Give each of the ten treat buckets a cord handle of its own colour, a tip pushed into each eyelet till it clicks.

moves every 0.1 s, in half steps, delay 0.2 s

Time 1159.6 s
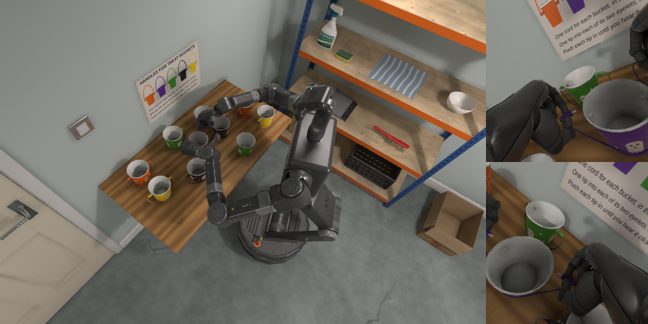C559 R469814492493598483408500540000t518536606i519554608m507545563r490543556l478542551e562779532 L450814455474591532585537463000t518463605i519444607m507455563r490457556l478459551e498782352

R510494494500504500500 L502494496500504500500
R518490490500510500500 L504492496500510500500
R528488486498518500500 L504488494498516502500
R530490483498522502500 L504488496498518502500
R520498488498518502500 L498496502500516500500
R506508494500512500500 L492510506500512500500
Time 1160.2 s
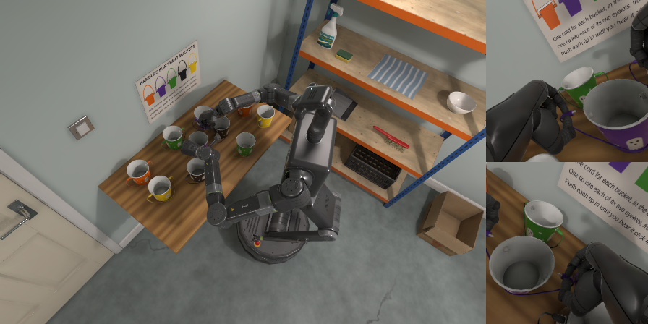C559 R472812490491598483412500547000t518536606i519554608m507545563r490543556l478542551e562780531 L451813454476591533582537456000t518463605i519444607m507455563r490457556l478459551e497780349

R494520500 L490520508
R492526502 L492524508
R496526502500500500500e502504500 L496526504e502506508
R500524500 L500524500
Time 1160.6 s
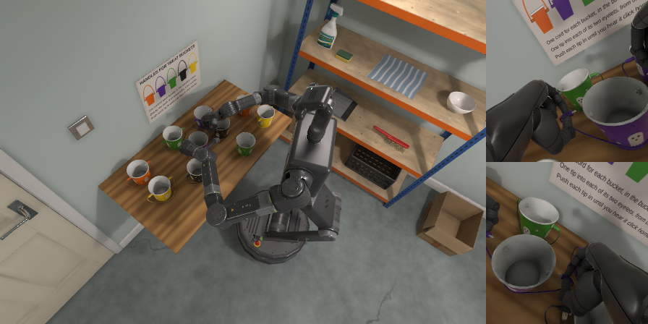C559 R473814489489598484416500554000t518536606i519554608m507545563r490543556l478542551e562782530 L449814456478591534578537450000t518463605i519444607m507455563r490457556l478459551e497779349

R502518500 L502518498
R502512498 L504512500
L502504500
hold
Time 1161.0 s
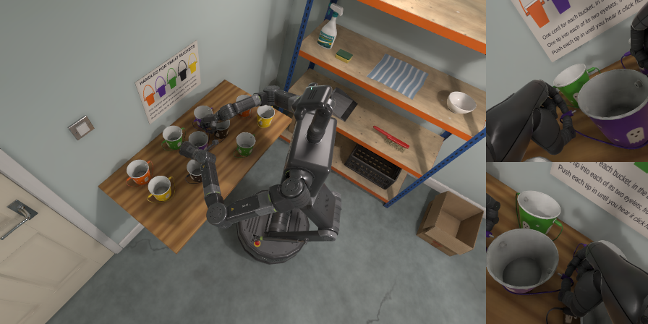C559 R472819490490598483416500554000t518536606i519554608m507545563r490543556l478542551e563783530 L449819456478591534578537450000t518463605i519444607m507455563r490457556l478459551e498781350

hold
L502498498
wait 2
R500500498 L504498504
R498502496 L508496508
R498502494 L510496510
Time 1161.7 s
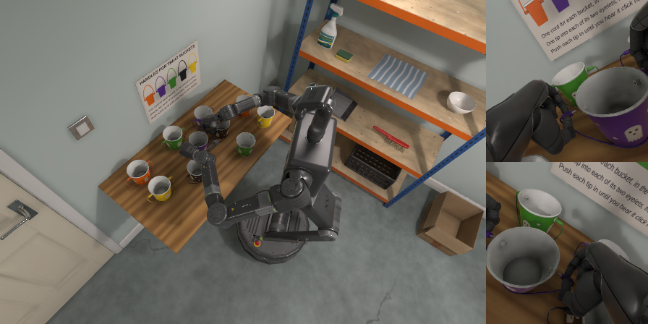C559 R472820490490598483416500554000t518536606i519554608m507545563r490543556l478542551e563783530 L449820456478591534578537450000t518463605i519444607m507455563r490457556l478459551e498781351

R498500494 L508496506
R498498494 L506498504
hold
R498498494
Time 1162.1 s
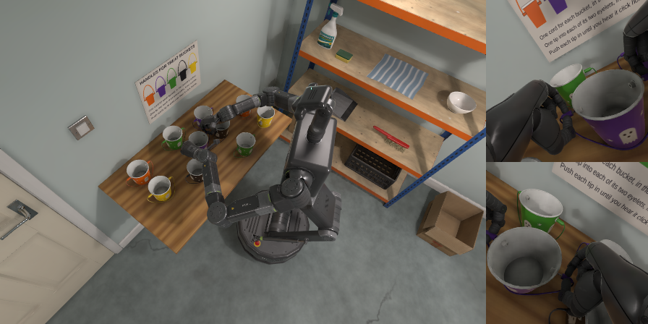C559 R472821489490598483416500554000t518536606i519554608m507545563r490543556l478542551e562784529 L450820458478591534578537450000t518463605i519444607m507455563r490457556l478459551e498782352

R498498494
R498498494
R498498494
hold
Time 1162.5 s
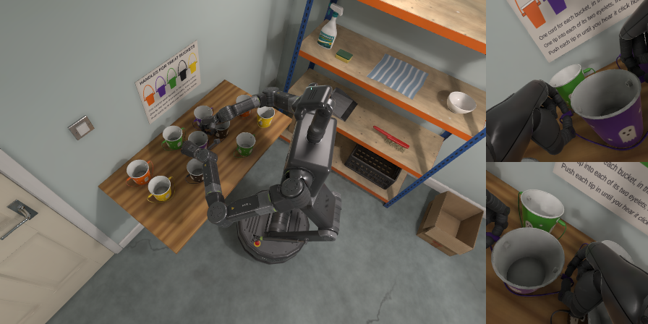C559 R471821488490598484416500554000t518536606i519554608m507545563r490543556l478542551e561784529 L450820459478591534578537450000t518463605i519444607m507455563r490457556l478459551e498782352

hold
R502496500 L500498496
R504496500 L498500494
L498502494
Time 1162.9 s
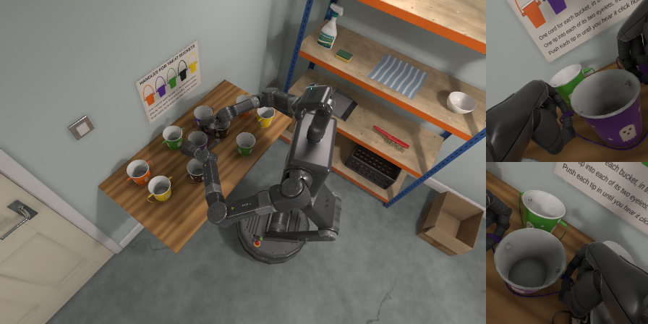C559 R471821488490598484416500554000t518536606i519554608m507545563r490543556l478542551e561784528 L450820458478591534578537450000t518463605i519444607m507455563r490457556l478459551e498782352

L500502496
hold
hold
hold
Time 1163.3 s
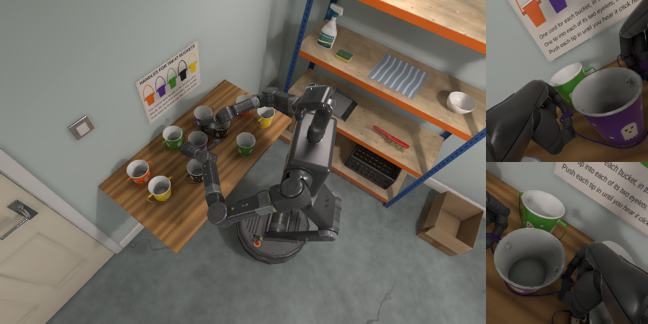C559 R471821488490598484416500554000t518536606i519554608m507545563r490543556l478542551e561784528 L450821458478591534578537450000t518463605i519444607m507455563r490457556l478459551e498782352

R504498504
R506498508 L502498498
R504498510500498500500 L502498498498496500500
R498498508500494500500 L502498496498494500500
R492498506500490500500 L504498496498490502500
